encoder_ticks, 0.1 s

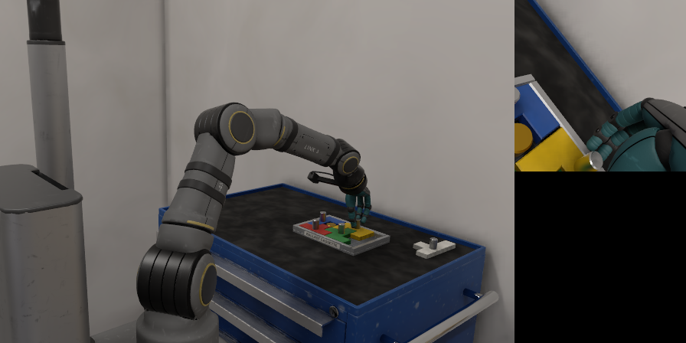R joints -32 30 -33 86 37 29 -27, 622 94 37, 9 3 -100, 98 16 9, 22, tips 12 22 105, 19 56 105, 5 56 106. Torso joints 523. Base. Camera -323 -623 437, 64 73 -24, 76 -65 3
1683,2394,1670,3024,2469,2380,1743,22,12,22,105,19,56,105,5,56,106,523,0,0,2048

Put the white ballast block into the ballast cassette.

1683,2391,1667,3020,2466,2387,1745,22,13,22,105,19,57,105,5,57,106,523,0,0,2048
